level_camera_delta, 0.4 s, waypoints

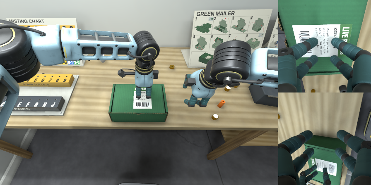R 189 388 301, 0 93 36, -2 36 -93, 40, tips 19 -28 131, 19 28 131, -19 28 131, -19 -28 131. L 17 442 350, 0 100 5, 2 -5 100, 22, tips 19 19 131, 19 -19 131, -19 -20 131, -19 19 131. Base. Head 2 52. Camera 555, 0 79 62, 100 0 0

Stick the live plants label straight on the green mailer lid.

R508499502497501499499t500499501i500501500m500500500r500500500 L499520491502500500501t500500500i500500500m500501500r500501500 B500500500 E496499
